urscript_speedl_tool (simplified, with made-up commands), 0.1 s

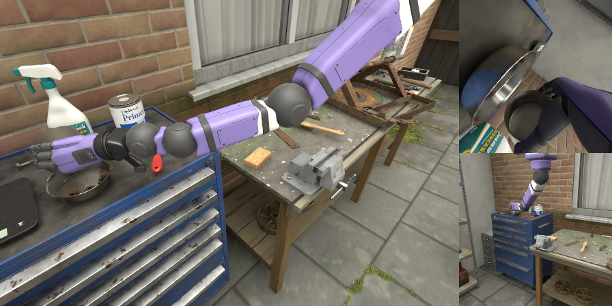R -416 314 459, -75 13 64, -64 8 -76, 93, tips 15 -12 121, 21 103 119, 4 97 124, -13 93 120, -28 94 102. Base. Camera 601, -2 59 81, 100 4 0

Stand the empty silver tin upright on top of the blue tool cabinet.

speedl(in_tool([-0.023, -0.008, -0.003, 0.22, 0.32, 0.56]), a=5)
rq_move(30)
set_thumb([0.000, 0.000, 0.000])
set_index([0.000, 0.000, 0.000])
set_middle([0.000, 0.000, 0.000])
set_ring([0.000, 0.000, 0.000])
set_little([0.000, 0.000, 0.000])
set_base([0.000, 0.000, 0.00])
